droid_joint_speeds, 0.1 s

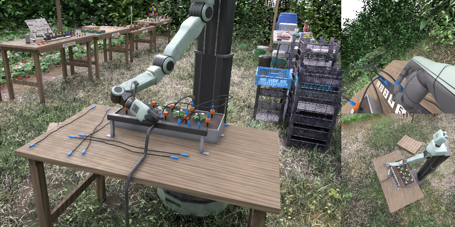R joints 7 42 35 65 -100 -33, 620 152 929, -68 59 -43, 66 75 -3, 0, tips 23 42 129, 25 66 131, 8 54 76, -13 52 67. Torso joints 685. Base. Camera 1693 988 1507, -75 -55 -38, -60 80 3

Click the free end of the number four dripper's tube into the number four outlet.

[-0.11, -0.43, 0.81, 0.10, -0.04, 0.36, 1.00, 0.000, 0.000, 0.000, 0.000, 0.000, 0.000, 0.000, 0.000, 0.000, 0.000, 0.000, 0.000, 0.001, 0.000, 0.000, 0.00]
